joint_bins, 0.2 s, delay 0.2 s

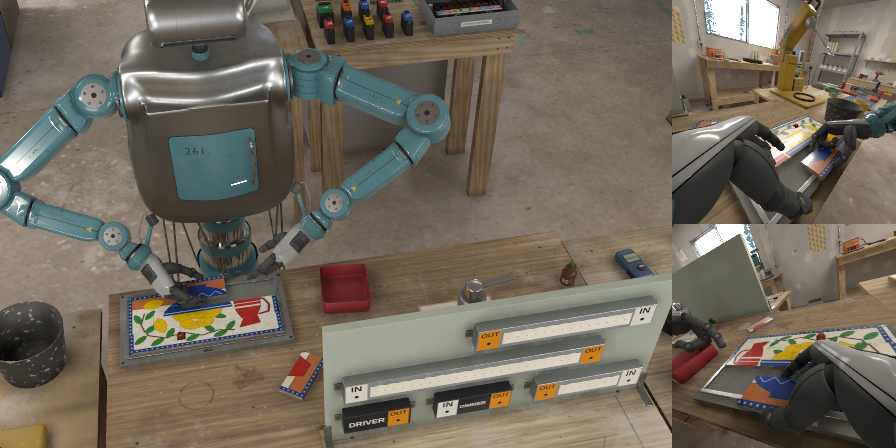R joints 45 60 -86 126 -5 -25 131, 362 -74 28, -9 83 -56, 99 0 -15, 32, tips 15 15 124, 15 78 125, 6 45 63. L joints 92 56 -123 125 6 -6 123, 367 65 89, -32 -69 -65, -91 42 0, 50, tips 15 -2 124, 15 -91 125, 6 -43 74. Torso joints 284. Base. Camera 1696 -5 1381, -73 14 -67, 19 98 -1

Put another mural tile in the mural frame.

115 128 138 131 109 126 130 80 127 113 130 127 142 130 128 128 128 128 128 128 128 128 128 128 134 128 128 128 128 128 128 128 128 128 128 128 128 128
